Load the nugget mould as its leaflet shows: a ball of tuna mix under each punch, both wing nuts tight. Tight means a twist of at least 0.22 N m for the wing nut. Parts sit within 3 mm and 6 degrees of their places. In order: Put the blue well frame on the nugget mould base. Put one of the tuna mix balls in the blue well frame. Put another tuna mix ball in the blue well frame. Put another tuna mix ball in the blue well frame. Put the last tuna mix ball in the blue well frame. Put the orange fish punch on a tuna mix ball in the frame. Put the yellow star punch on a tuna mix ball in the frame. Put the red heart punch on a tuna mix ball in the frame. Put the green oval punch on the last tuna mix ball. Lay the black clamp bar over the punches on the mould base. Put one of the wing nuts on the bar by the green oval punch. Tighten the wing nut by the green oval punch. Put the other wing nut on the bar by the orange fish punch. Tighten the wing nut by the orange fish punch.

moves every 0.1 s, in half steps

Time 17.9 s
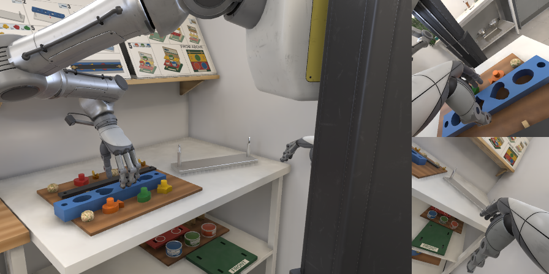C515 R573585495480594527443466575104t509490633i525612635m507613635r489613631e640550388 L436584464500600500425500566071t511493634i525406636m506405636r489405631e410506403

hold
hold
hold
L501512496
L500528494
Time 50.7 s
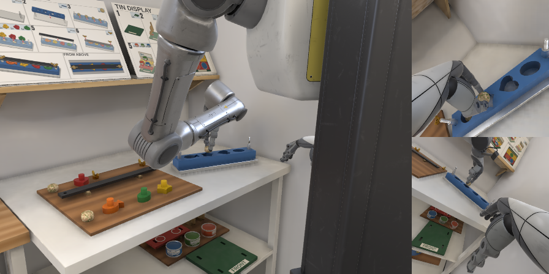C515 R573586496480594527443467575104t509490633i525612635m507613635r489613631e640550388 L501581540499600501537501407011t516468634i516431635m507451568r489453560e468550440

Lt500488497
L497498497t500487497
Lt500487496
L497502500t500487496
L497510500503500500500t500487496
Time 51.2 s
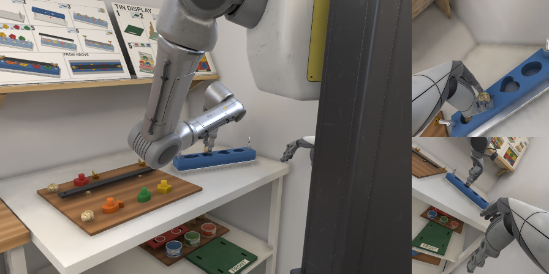C515 R573585495480594527443466575104t509490633i525612635m507613635r489613631e640550388 L500582540499600502537502407011t516468634i516431635m507451568r489453560e468550440

L497514500t500487497
L498516499t500487497
L500512497t500487497
Lt500487496
Lt500487496
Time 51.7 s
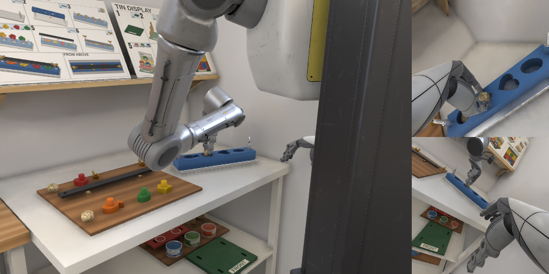C515 R573585495480594527443466575104t509490633i525612635m507613635r489613631e640550388 L500585541499600503537503407011t516468634i516431635m507451568r489453560e468551439

Lt500487496
Lt500487496
Lt500487496
L498498499t500487496
L497498497t500487496
Lt500487496
Lt500487496
Lt500487497
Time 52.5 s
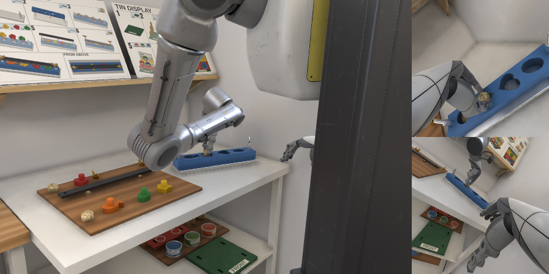C515 R573585495480594527443466575104t509490633i525612635m507613635r489613631e640550388 L500585540499600503537503407011t516468634i516431635m507451568r489453560e468551439

Lt500487497
Lt499508500i500497500
Lt498511500i499496500
Lt498512501i499493501
Lt498512500i499493501
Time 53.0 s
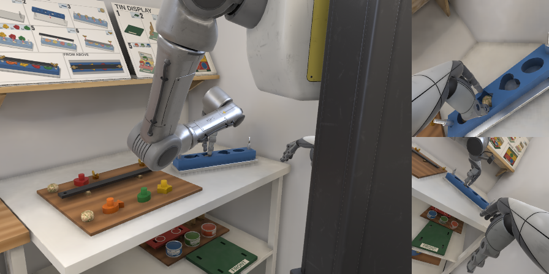C515 R573585495480594527443466575104t509490633i525612635m507613635r489613631e640550388 L500585540499600503537503407022t514477634i516427635m507451568r489453560e468551439

Lt498511500i501493501
Lt499507500i501493501
Lt500503500i502493501
Li502493501
Li502493501
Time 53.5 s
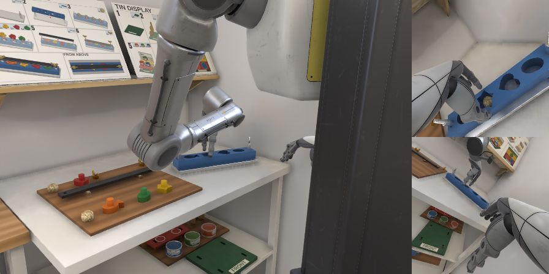C515 R573585495480594527443466575104t509490633i525612635m507613635r489613631e640550388 L500585540499600503537503407037t512487634i517417637m507451568r489453560e468551439

Li502493500
Li502493500
Li503493500
Li503494500
L497492495t500499500i496494498m499502512r500504511
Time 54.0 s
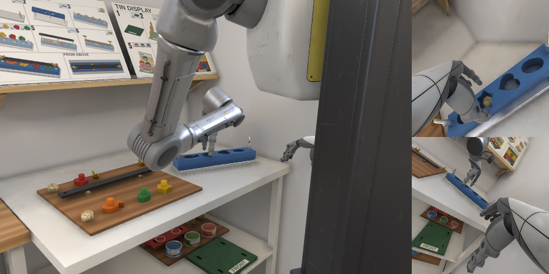C515 R573585495480594527443466575104t509490633i525612635m507613635r489613631e640550388 L500585540499600503537503407043t512487634i521405637m507451568r489453560e468551439

L489462480t501496500i495499498
L476434461t501492500i495504499
L458444435t502491500i499509500r500500503e455498461
L444472415t501494500i500511500
L437494405t500499500i500510500
